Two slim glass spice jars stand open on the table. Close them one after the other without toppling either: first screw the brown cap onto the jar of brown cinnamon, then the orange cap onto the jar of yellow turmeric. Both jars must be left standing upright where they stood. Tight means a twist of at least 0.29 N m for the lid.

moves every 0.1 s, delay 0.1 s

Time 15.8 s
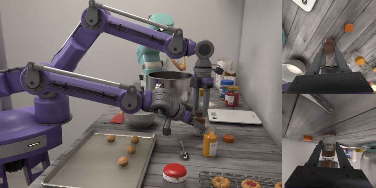C515 R556597487569557544446500584042e411542465 L553582486500600500549500413038e455494505

hold
hold
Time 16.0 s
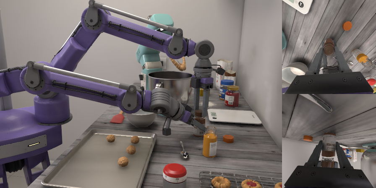C515 R556597487569557544447500585042e411541465 L553582486500600500544500410039e455494505

R500500500500498500538 L500501500500502500520
hold
hold
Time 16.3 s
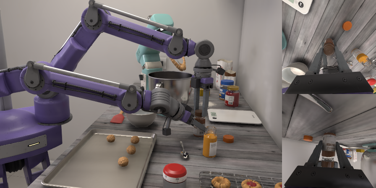C515 R556597487569557544447500585042e411541465 L553582486500600500544500410038e455494505

hold
hold
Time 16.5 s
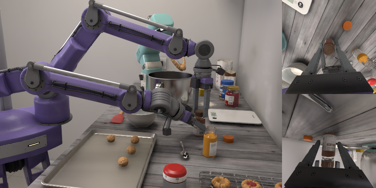C515 R556597487569557544446500584067e411542465 L553582486500600500543500409057e455494505

hold
R499499500 L500498500500499500500
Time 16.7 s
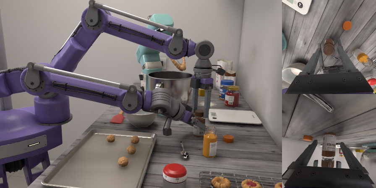C515 R556597487569557545446500584080e411542465 L553582486500600500542500409058e455494505

R494494496 L500490500500492500500
R488488491500501500500 L502481499500483500500
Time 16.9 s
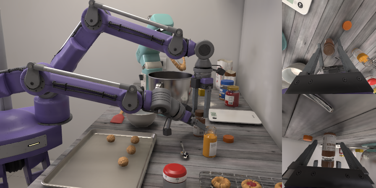C515 R556597487569557545446500584080e411542465 L553582486500600500543500409058e455494505

R479479485500503500500 L509473495500471500500
R472473480500505500500 L519469491500461500500
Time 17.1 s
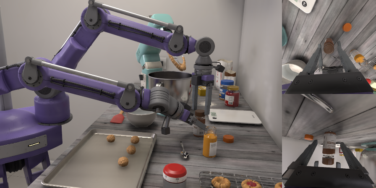C515 R554594485569557544446500584080e409536463 L554578486500600500553500415058e454493505

R471471472500506500500 L532474485500457500500
R474474465500507500500 L540483481500456500500
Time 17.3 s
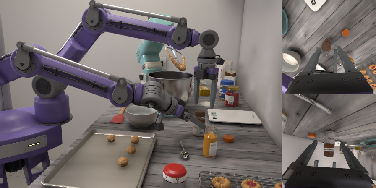C515 R548588481571557542449500586080e405523462 L557571484500600500574500433058e457495504

R482481462500507501500 L538495481500459499500
R488488463500507501500 L531502484499463498500
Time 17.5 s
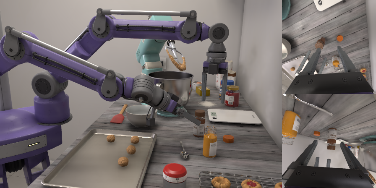C515 R542583474573557538454500589080e400514459 L566567480499600500592500460058e465504503

R491491460500508500500 L525510487499463498500
R493492454500510500500 L520523490499458498500
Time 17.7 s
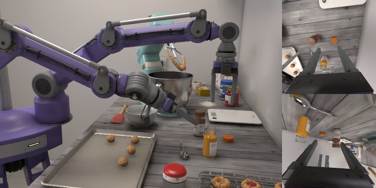C515 R539580466574558534458499591080e396510457 L572567477501600500599499487058e472514501

R499498451500510500500 L514536493499456499500
R509508457499510500500 L507543497500457501500
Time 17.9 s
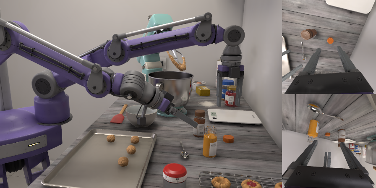C515 R537578457577557529465499594080e394507455 L577572474502600499599498517058e476524500

R516516470500509500500 L502543499500463502500
R517518487500506500500 L500534500500472502500
